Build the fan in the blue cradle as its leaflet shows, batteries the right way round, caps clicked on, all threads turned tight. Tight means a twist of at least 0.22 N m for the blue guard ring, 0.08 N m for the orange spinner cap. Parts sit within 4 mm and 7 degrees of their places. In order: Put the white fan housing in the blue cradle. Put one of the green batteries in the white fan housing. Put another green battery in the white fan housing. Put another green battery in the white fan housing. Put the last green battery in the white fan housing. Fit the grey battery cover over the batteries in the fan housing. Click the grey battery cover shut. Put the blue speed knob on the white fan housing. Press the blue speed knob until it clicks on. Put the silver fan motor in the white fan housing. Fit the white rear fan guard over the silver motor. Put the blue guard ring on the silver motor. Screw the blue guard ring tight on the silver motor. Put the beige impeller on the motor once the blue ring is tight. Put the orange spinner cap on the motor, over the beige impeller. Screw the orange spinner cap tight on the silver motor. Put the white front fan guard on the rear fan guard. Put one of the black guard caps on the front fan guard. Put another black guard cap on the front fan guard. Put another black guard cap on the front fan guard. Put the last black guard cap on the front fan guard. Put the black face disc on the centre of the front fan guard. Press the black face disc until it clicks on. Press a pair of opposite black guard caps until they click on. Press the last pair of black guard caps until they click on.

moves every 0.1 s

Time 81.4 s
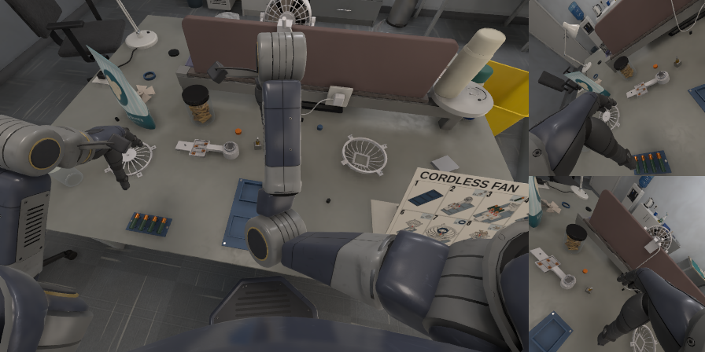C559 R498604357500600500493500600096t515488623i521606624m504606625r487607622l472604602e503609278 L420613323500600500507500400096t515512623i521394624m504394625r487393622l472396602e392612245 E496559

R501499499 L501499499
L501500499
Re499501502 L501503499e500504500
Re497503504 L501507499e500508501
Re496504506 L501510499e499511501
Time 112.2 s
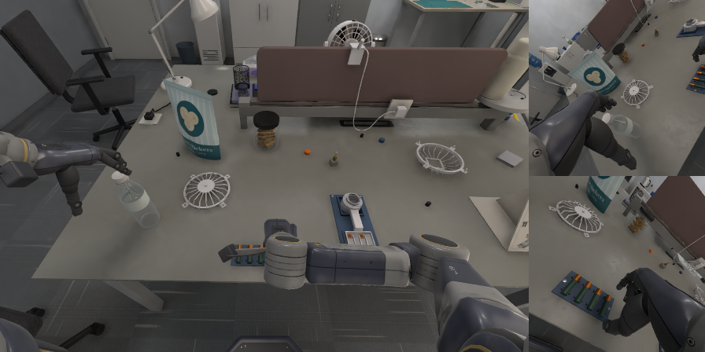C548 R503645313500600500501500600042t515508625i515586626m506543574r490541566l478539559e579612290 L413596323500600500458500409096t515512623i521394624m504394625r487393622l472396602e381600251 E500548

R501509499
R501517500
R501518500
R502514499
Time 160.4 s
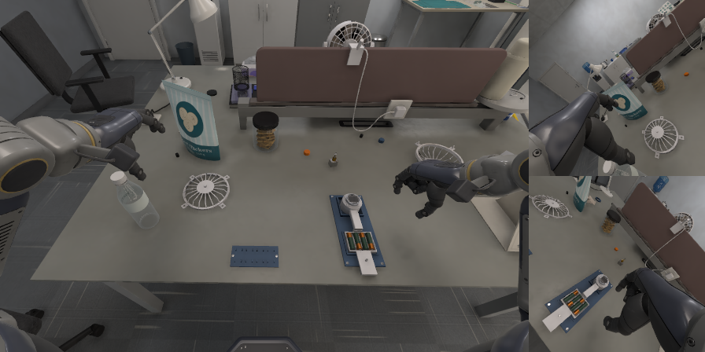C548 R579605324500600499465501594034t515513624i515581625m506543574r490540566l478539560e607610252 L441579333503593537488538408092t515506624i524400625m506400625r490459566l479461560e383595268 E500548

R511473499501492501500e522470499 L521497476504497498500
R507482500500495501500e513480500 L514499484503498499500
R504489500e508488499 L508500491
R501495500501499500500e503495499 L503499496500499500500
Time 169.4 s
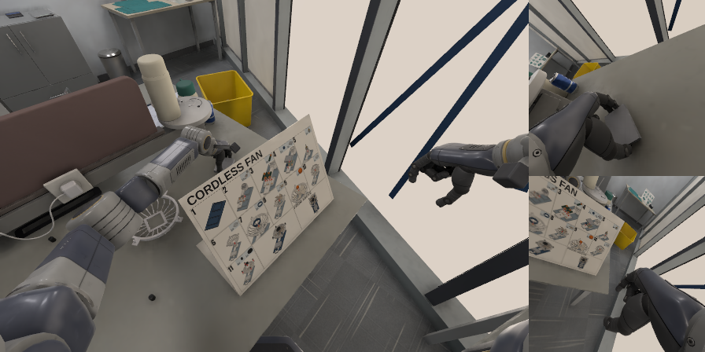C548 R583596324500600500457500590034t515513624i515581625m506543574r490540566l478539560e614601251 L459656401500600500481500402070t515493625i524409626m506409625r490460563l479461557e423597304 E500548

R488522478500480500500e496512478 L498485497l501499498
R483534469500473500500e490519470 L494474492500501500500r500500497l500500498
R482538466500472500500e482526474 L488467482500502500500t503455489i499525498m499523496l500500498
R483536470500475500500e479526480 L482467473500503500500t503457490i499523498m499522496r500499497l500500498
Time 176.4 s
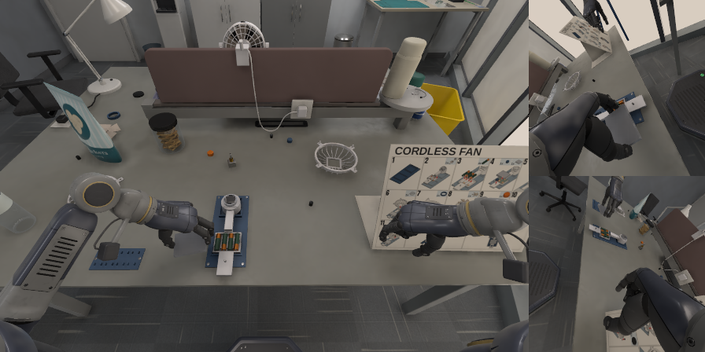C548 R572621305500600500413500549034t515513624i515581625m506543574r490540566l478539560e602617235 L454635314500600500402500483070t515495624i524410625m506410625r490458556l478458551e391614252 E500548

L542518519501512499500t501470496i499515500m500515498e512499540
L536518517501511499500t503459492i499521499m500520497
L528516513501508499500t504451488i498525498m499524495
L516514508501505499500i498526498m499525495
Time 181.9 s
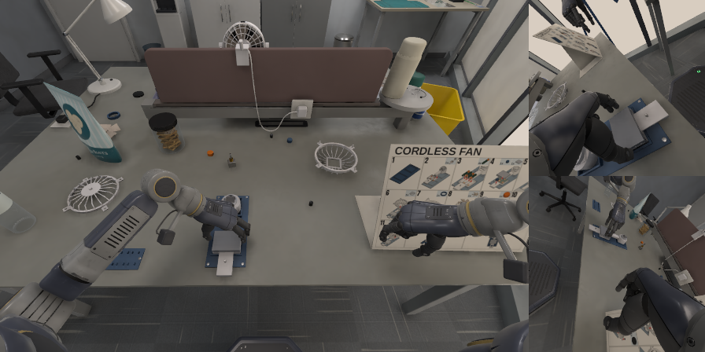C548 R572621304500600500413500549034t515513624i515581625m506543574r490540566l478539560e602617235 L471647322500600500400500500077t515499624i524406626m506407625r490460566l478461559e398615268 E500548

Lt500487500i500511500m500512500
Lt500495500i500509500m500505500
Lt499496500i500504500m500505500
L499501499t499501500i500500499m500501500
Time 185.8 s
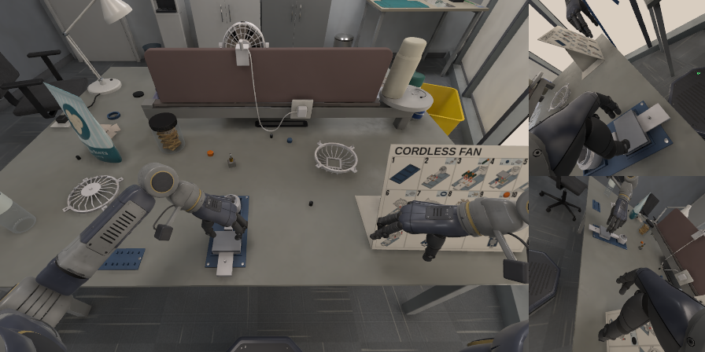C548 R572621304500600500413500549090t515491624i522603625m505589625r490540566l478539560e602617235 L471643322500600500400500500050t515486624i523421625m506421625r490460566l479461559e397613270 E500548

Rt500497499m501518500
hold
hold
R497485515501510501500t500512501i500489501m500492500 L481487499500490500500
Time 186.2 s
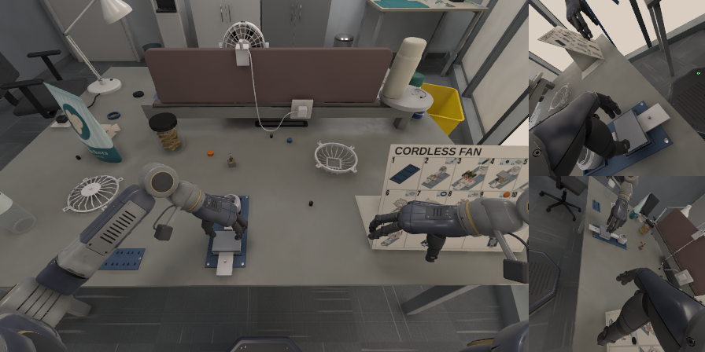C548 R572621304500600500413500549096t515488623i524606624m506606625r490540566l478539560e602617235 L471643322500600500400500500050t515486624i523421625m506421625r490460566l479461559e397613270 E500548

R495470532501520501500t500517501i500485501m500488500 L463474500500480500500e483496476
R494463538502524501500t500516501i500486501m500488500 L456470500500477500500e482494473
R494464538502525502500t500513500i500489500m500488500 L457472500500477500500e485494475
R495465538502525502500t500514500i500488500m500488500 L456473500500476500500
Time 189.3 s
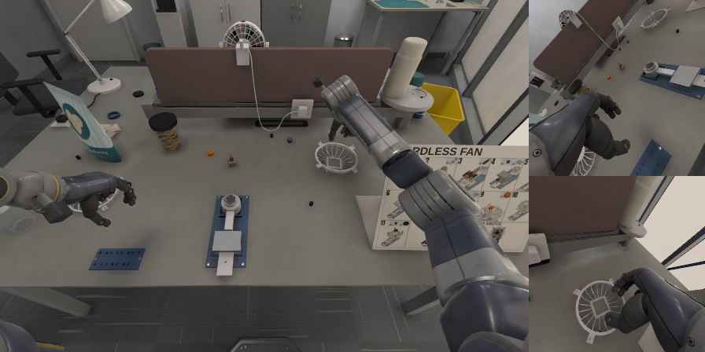C548 R559621401489598517586500551039t515520624i524574625m506574625r490540566l479539560e575587308 L412616323500600500458500409050t515486624i523421625m506421625r490460566l479461559e386608238 E500548

hold
hold
B506505500
B515514500
B525524500
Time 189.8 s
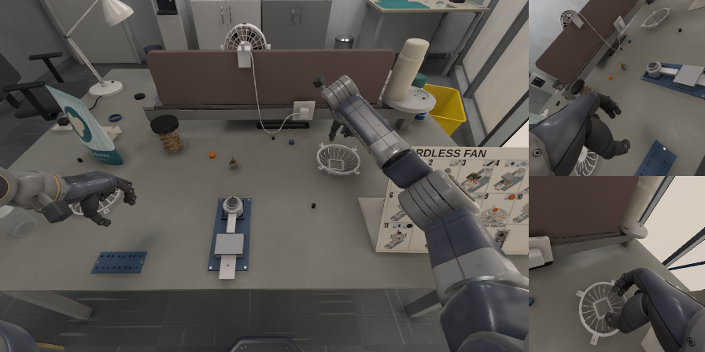C548 R559621402489598518586501551039t515520624i524574625m506574625r490540566l479539560e574587308 L411615324499600501458500409050t515486624i523421625m506421625r490460566l479461559e385608239 E500548

B534532500
B540538500
B543540500
B543539499
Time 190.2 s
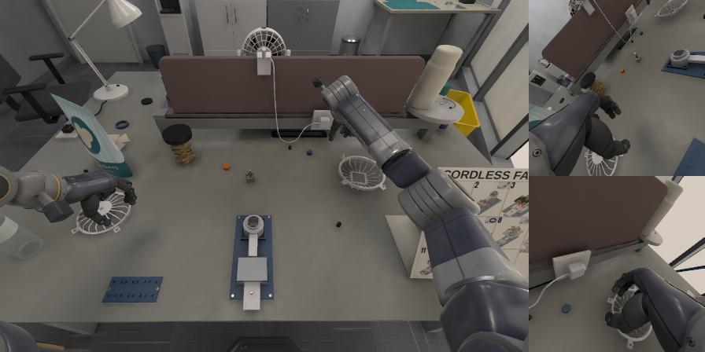C548 R559621401489598517586500551039t515520624i524574625m506574625r490540566l479539560e577586305 L412616323500600500458500409050t515486624i523421625m506421625r490460566l479461559e388608236 E500548

R502498497501500500500 B539536499
B533531500
B525524500
B516515500
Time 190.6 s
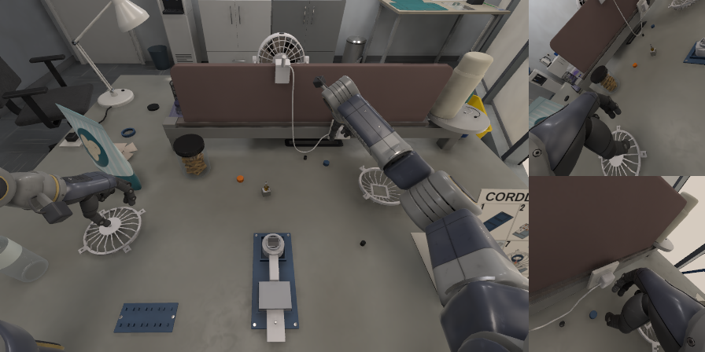C548 R560621400490598518586500551039t515520624i524574625m506574625r490540566l479539560e577587305 L412616322500600500458500409050t515486624i523421625m506421625r490460566l479461559e388608236 E500548

hold
hold
hold
hold
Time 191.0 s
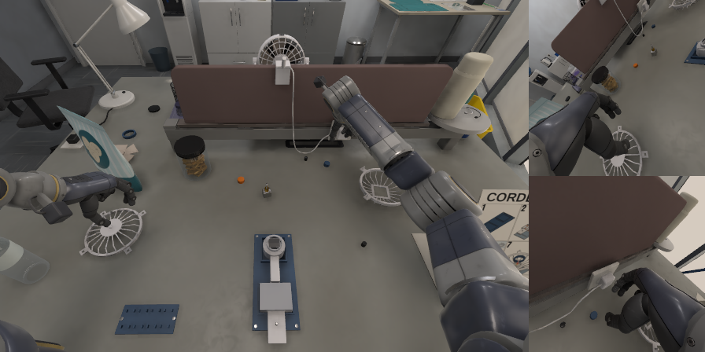C548 R559621401489598518586500551039t515520624i524574625m506574625r490540566l479539560e575587308 L411615323500600500458500409050t515486624i523421625m506421625r490460566l479461559e385608239 E500548

hold
hold
hold
hold
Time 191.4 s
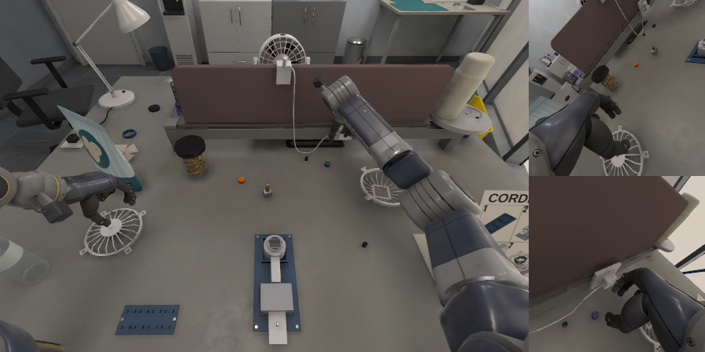C548 R559621401489598518586500551039t515520624i524574625m506574625r490540566l479539560e575587307 L412616323500600500458500409050t515486624i523421625m506421625r490460566l479461559e386608238 E500548

hold
hold
R500516499
R499533499
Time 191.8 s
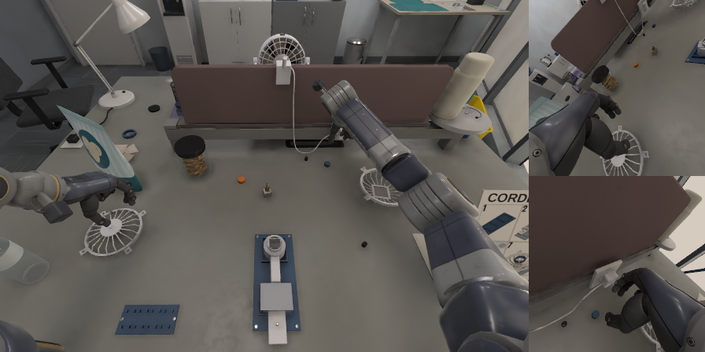C548 R559626401489598518586500551039t515520624i524574625m506574625r490540566l479539560e575588307 L412616323500600500458500409050t515486624i523421625m506421625r490460566l479461559e386608238 E500548

R499540499
R500538499
R500533498
R500527498
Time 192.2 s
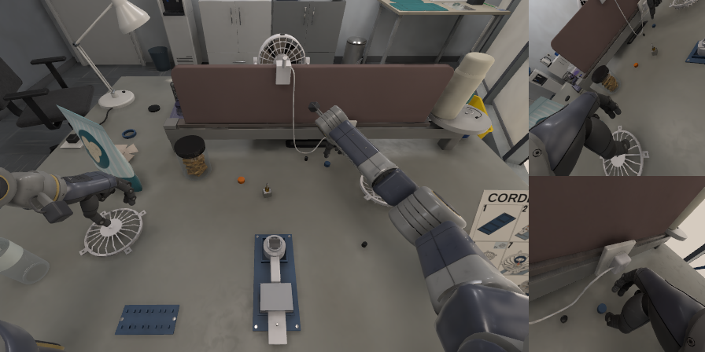C548 R559642401489598518586500551039t515520624i524574625m506574625r490540566l479539560e573595305 L412616323500600500458500409050t515486624i523421625m506421625r490460566l479461559e386608238 E500548

R500519499
R500511499
R500505499
hold
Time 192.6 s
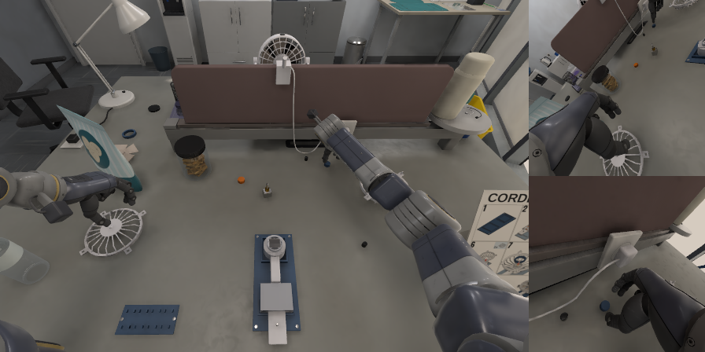C548 R559646401489598518586500551039t515520624i524574625m506574625r490540566l479539560e571597304 L412616323500600500458500409050t515486624i523421625m506421625r490460566l479461559e386608238 E500548

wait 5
R500498499
hold
hold
hold
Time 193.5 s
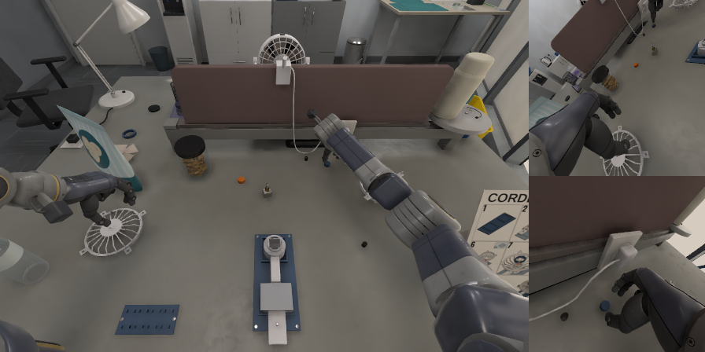C548 R559646401489598518586500551039t515520624i524574625m506574625r490540566l479539560e571597304 L412616323500600500458500409050t515486624i523421625m506421625r490460566l479461559e386608238 E500548

R500509501e497498502
R499517503
R498517503
R499514502
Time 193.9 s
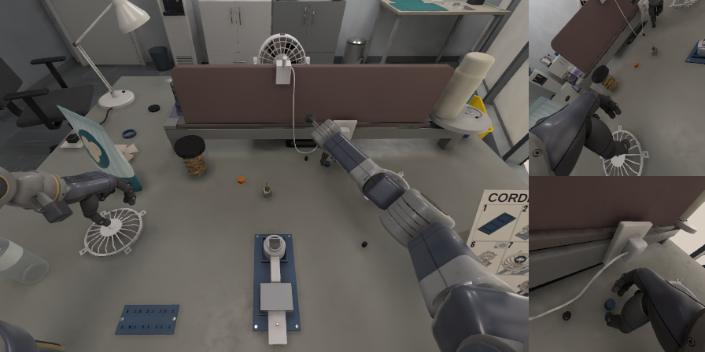C548 R558652402489598518586500551039t515520624i524574625m506574625r490540566l479539560e569597305 L412616323500600500458500409050t515486624i523421625m506421625r490460566l479461559e386608238 E500548

R499510501
R500506500
hold
R500500499
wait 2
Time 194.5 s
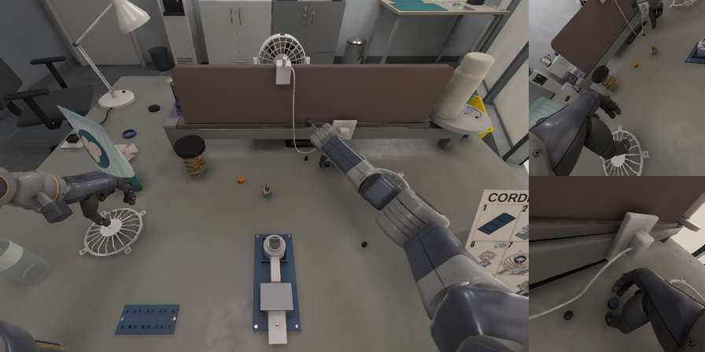C548 R558655403489598518586500551039t515520624i524574625m506574625r490540566l479539560e567597305 L412616323500600500458500409050t515486624i523421625m506421625r490460566l479461559e386608238 E500548

Rt500508500i500491500m500492500
Rt500512500i500488500m500489500
Ri500487500m500489500
Rt500502500i500498500m500499500
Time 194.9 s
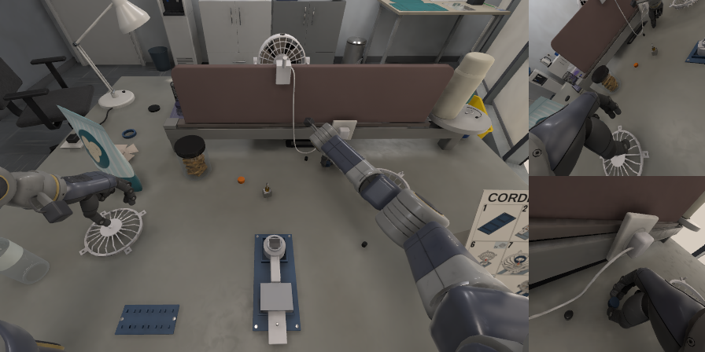C548 R557655403489598518586500551018t515530624i524562626m506564625r490540566l479539560e567597305 L412616323500600500458500409050t515486624i523421625m506421625r490460566l479461559e386608238 E500548

Rt501507498i499496499m500497499r500500498l500500498
Rt501512496i499494498m500495498r500500497l501500497
R501495496t501514496i499492498m499493498
R501486490r500500497l501501497
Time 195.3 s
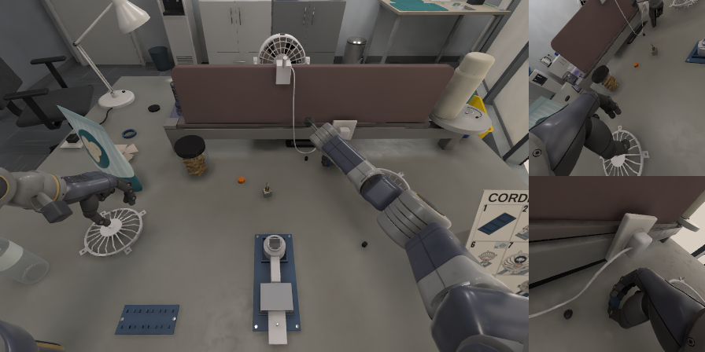C548 R557653402489598518586500551015t515533623i524562625m506563624r490540564l479539557e568598305 L412616323500600500458500409050t515486624i523421625m506421625r490460566l479461559e386608238 E500548

R501479481i499493498m500494498r500500497
R501478471t501513496i499492497m500494498l500500498
R496481465500496500500t501514496m500493498r500500497l500500498e526512481
R489482463500489500500l500500498e526512479
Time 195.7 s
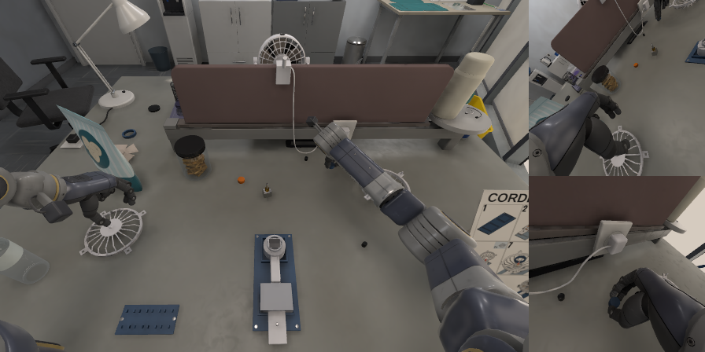C548 R556645389489598518584499555014t515533624i524561625m506562625r490540560l479540554e578602298 L412616323500600500458500409050t515486624i523421625m506421625r490460566l479461559e386608238 E500548

R481484462499481500500r500501497l500501498e523513477
R473486462499474500500l500501498e521513476
R467487463499469500500e519510478
R465487463499467500500m500493497r500501498l500501498e516507480
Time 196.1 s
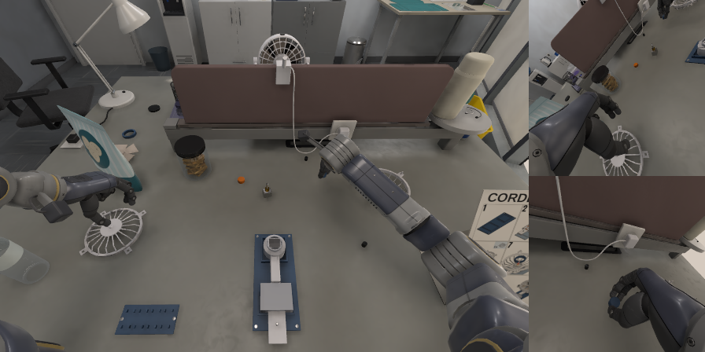C548 R544638373483598512556499583014t515533624i524561625m506562625r490541558l478541552e588608288 L412616323500600500458500409050t515486624i523421625m506421625r490460566l479461559e386608238 E500548

R465486463499467500500e514504483
R465486464500467501500e513502486
R464489464500467501500r499501499e511501489
R464493463499467500500e508500492
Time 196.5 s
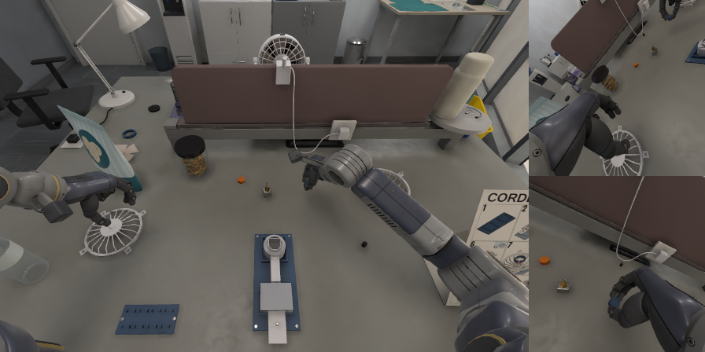C548 R528633357480598503511499599014t515533624i524561625m506562625r490542556l478541551e593609282 L412616323500600500458500409050t515486624i523421625m506421625r490460566l479461559e386608238 E500548

R464497463499466500500e506500493
R464500464500466501500e505499495
R464502464500467501500e503498499
R464503463500467500500e501497503
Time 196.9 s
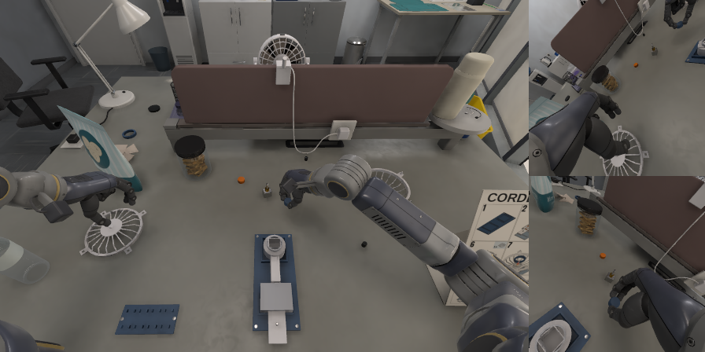C548 R512634341481598493462500592014t515533624i524561625m506562625r490542556l478541551e595609280 L412616323500600500458500409050t515486624i523421625m506421625r490460566l479461559e386608239 E500548

R464503463500467500500e498496507
R464502464499468501500e495495511
R467502466499470501500
R472502471500474501500
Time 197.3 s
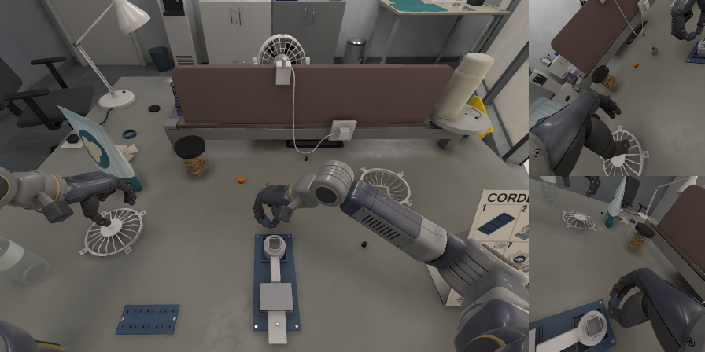C548 R498635326487598485424500565014t515533624i524561625m506562625r490542556l478541551e593607284 L412616323500600500458500409050t515486624i523421625m506421625r490460566l479461559e386608238 E500548

R479501478500481500500
R486501485500487500500t501512496i498494498m500494497r500501500
R493500491500493501500t501510497i499495499m500495498
R498500496
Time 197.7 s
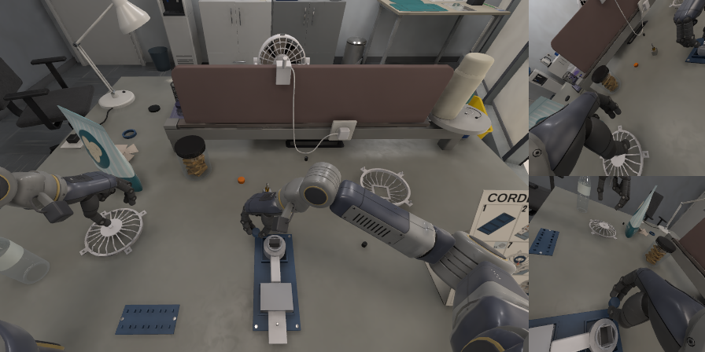C548 R492635320489598483414500551014t515532624i524561625m506562625r490543556l478541551e590606287 L412616323500600500458500409050t515486624i523421625m506421625r490460566l479461559e386608238 E500548

hold
R501499499499500500500
hold
hold
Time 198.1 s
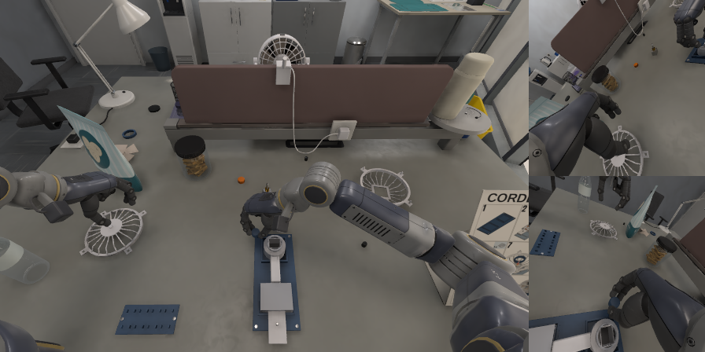C548 R492635320489598482414500551014t515532624i524561625m506562625r490543556l478541551e590606288 L412616323500600500458500409050t515486624i523421625m506421625r490460566l479461559e386608238 E500548

R501500500 B497499500
B487496501
R501499498501500500500 B473492501
B460488501
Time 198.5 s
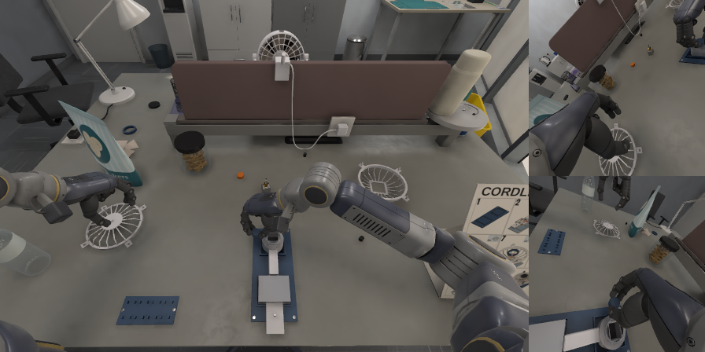C549 R493636319490598482414500551014t515532624i524561625m506562625r490543556l478541551e590606288 L412616322500600500458500409050t515486624i523421625m506421625r490460566l479461559e386608238 E500548

B451485502
B445483503
B444483502
B446484502
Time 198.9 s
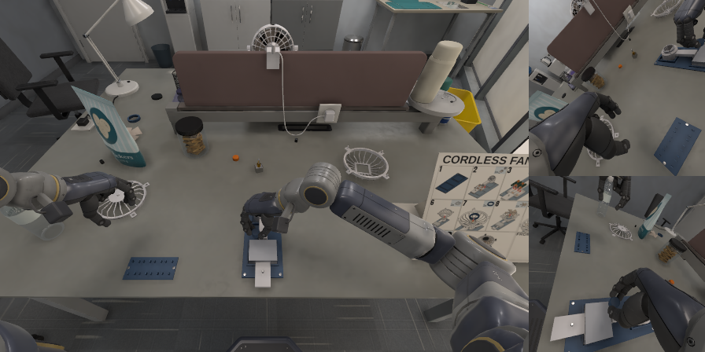C548 R492635320489598483414500551014t515532624i524561625m506562625r490543556l478541551e589606291 L411616323500600500458500409050t515486624i523421625m506421625r490460566l479461559e385608242 E500548

B452485502
B461488502
B473492501
B486496501
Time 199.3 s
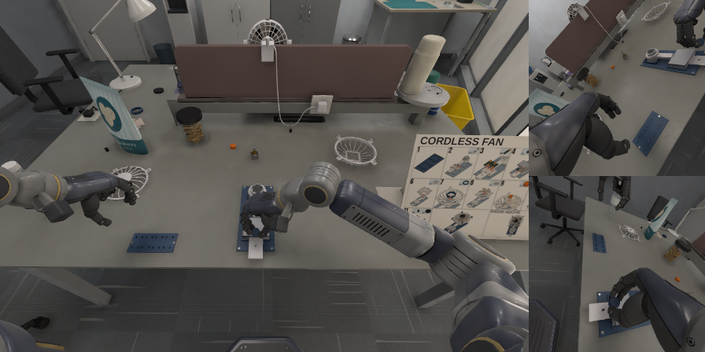C548 R492635321489598483414499551014t515532624i524561625m506562625r490543556l478541551e589606290 L411616324500600501458500409050t515486624i523421625m506421625r490460566l479461559e385608241 E500548

hold
hold
hold
hold
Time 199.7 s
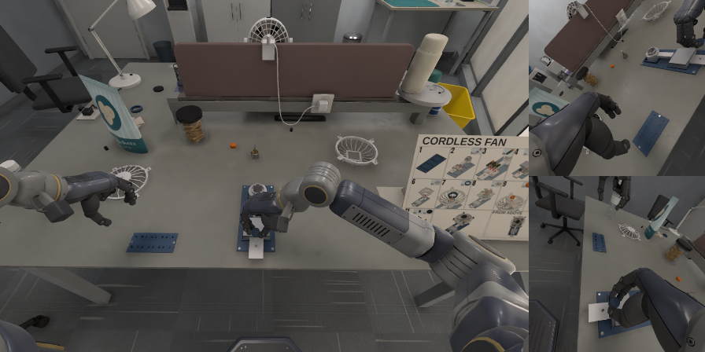C548 R492636320489598482414500551014t515532624i524561625m506562625r490543556l478541551e590606287 L412616323500600500458500409050t515486624i523421625m506421625r490460566l479461559e386608238 E500548

hold
R500511498 L501499498
R499522500
R500523500
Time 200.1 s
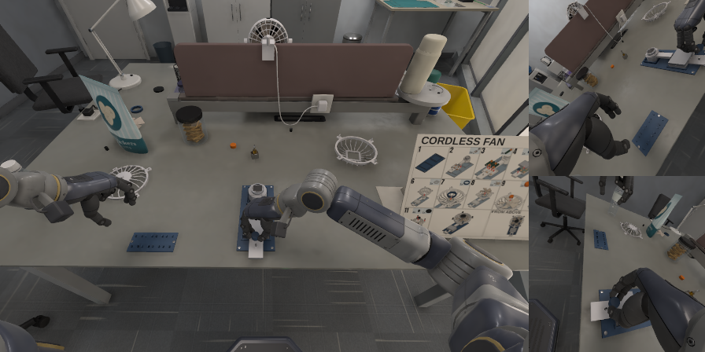C548 R492641320489598482414500551014t515532624i524561625m506562625r490543556l478541551e590609286 L412616323500600500458500409050t515486624i523421625m506421625r490460566l479461559e386608239 E500548

R501518500
R501512499
R501508499
hold
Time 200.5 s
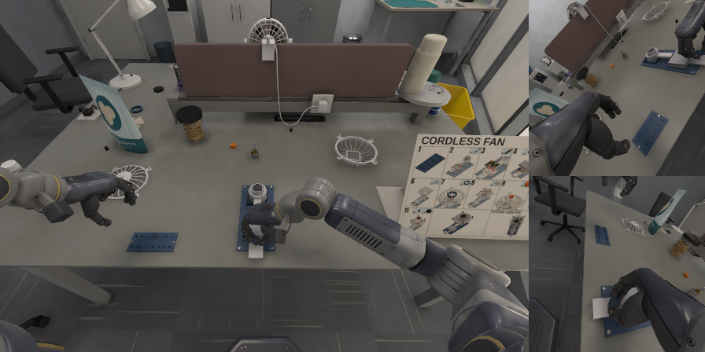C548 R492647320489598482414500551014t515532624i524561625m506562625r490543556l478541551e589611283 L412616323500600500458500409050t515486624i523421625m506421625r490460566l479461559e386608239 E500548

hold
hold
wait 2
R500502497
R500505495
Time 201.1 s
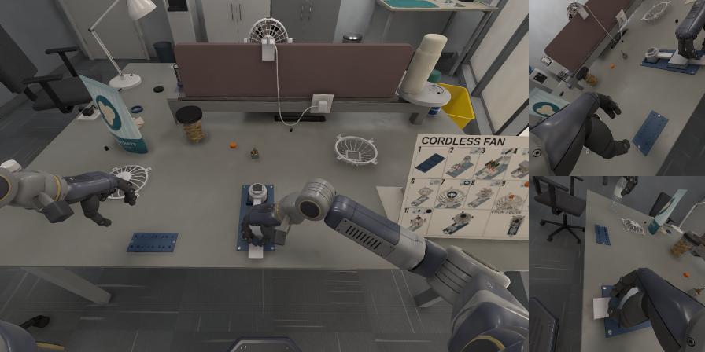C548 R492647320489598482414500551014t515532624i524561625m506562625r490543556l478541551e589612283 L412616323500600500458500409050t515486624i523421625m506421625r490460566l479461559e386608238 E500548

R501505496
R501503498
R501503499
R500503500
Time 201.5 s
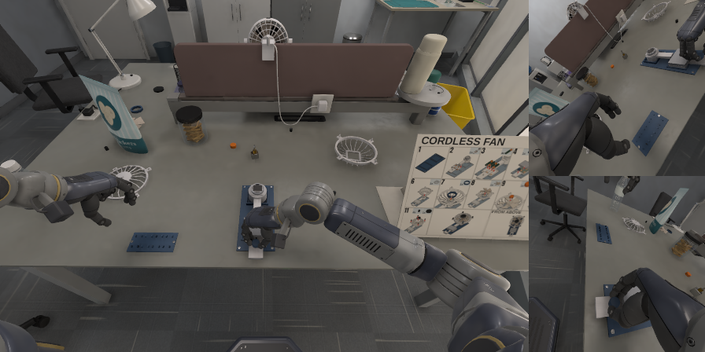C548 R492649319489598482414500551014t515532624i524561625m506562625r490543556l478541551e589613282 L412616323500600500458500409050t515486624i523421625m506421625r490460566l479461559e386608239 E500548

R500502500
R501502499
hold
hold
hold
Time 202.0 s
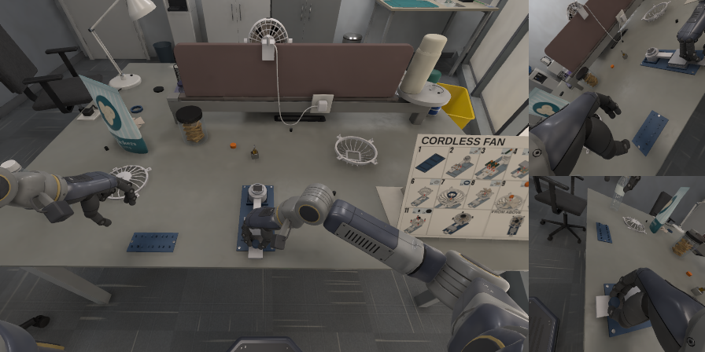C548 R492650319489598482414500551014t515532624i524561625m506562625r490543556l478541551e589613281 L412616323500600500458500409050t515486624i523421625m506421625r490460566l479461559e386608239 E500548

Rt501505499i499497499m500497499
R500501499t499500500i500499500m500499500
Rt500499500i500502500m500502500
R501499499501500500500t500498500i500503500m500503500
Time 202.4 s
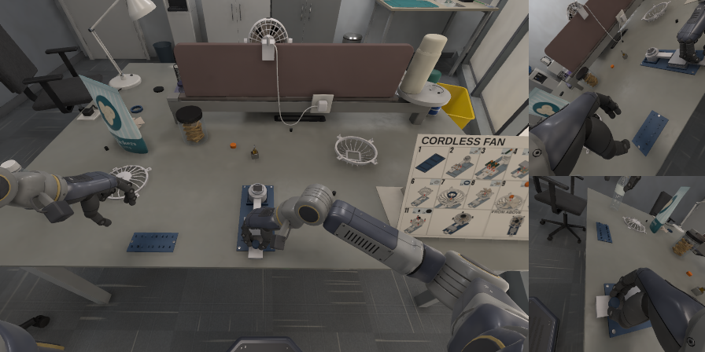C548 R492650319489598482414500551018t515530624i524562625m506564625r490543556l478541551e589613281 L412616323500600500458500409050t515486624i523421625m506421625r490460566l479461559e386608239 E500548

R500495498505500497500t500497500i500504500m500504500
R500492498510500494500t500494500i500508500m500506500r500499502l500499501e500492509
R499490498512500493500r500499504l501497503
R497491499511500494500t500496500l501498505
